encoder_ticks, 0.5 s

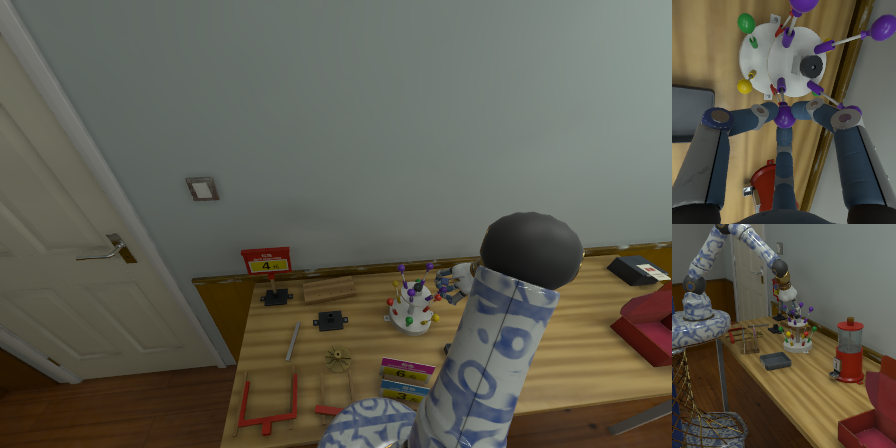R joints 34 28 -13 106 42 49 -54, 471 -257 224, 36 23 -90, 89 -38 26, 16, tips 0 -15 144, 14 9 145, -15 9 145. Torso joints 586. Base. Camera 26 141 845, 80 -9 -59, -12 -99 0
2439,2369,1905,3252,2531,2604,1432,16,0,-15,144,14,9,145,-15,9,145,586,0,0,2048

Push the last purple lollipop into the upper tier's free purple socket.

2440,2373,1907,3252,2532,2602,1431,0,0,-8,141,3,3,138,-4,3,139,585,0,0,2048
